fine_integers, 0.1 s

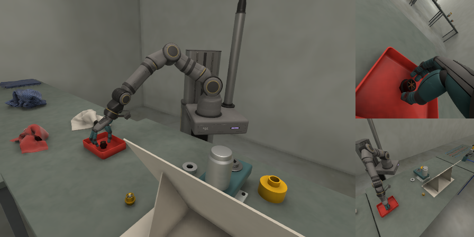R 251 -527 884, 0 0 -100, 51 -86 0, 37, tips 13 15 105, 18 65 106, 3 64 105. Base. Camera 1006 -305 1308, -91 13 -38, 13 99 3
25119,-52656,88383,-30285,-8251,-21,3710,1256,1451,10465,1843,6457,10586,339,6386,10528,0,0,0

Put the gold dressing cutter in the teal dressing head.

25369,-52527,90739,-30286,-8251,-24,3761,1238,1464,10465,1840,6465,10583,343,6330,10526,0,26,5
